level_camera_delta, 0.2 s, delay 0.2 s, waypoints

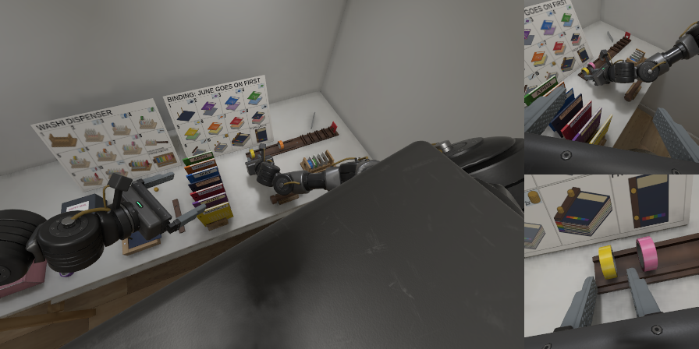R -35 775 523, -28 61 74, 94 0 35, 38. L -187 447 204, 55 53 65, 74 6 -67, 110. Base. Camera 1606, 0 87 49, 100 0 0

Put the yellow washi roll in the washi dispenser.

R500500500500500501462 L500500500 B500500500
